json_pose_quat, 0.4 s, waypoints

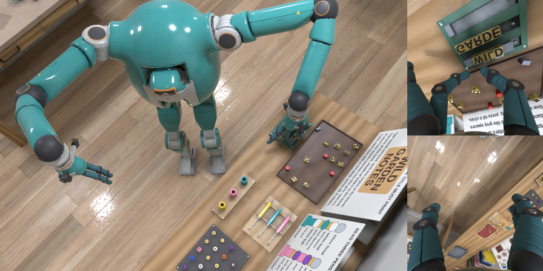R 529 -228 339, 0 0 -100, 0 100 0, 126, tips 0 -75 146, 12 74 147, -12 74 147. L 278 476 63, 7 3 -100, -37 93 0, 61, tips 0 18 145, 12 -104 128, -12 -17 146. Base. Camera 910 274 1361, -45 -11 -89, 0 99 -12
{"right": {"position": [0.529, -0.228, 0.339], "rotation": [0.001, 0.000, 1.000, 0.001], "gripper": 0.126, "thumb": [0.000, -0.075, 0.146], "index": [0.012, 0.074, 0.147], "middle": [-0.012, 0.074, 0.147]}, "left": {"position": [0.278, 0.476, 0.063], "rotation": [0.037, -0.189, 0.981, 0.006], "gripper": 0.061, "thumb": [0.000, 0.018, 0.145], "index": [0.012, -0.104, 0.128], "middle": [-0.012, -0.017, 0.146]}, "base": [0.000, 0.000, 0.000]}

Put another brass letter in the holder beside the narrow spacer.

{"left": {"position": [0.365, 0.614, 0.051], "rotation": [0.016, -0.301, 0.953, -0.016], "index": [0.012, -0.103, 0.128]}}
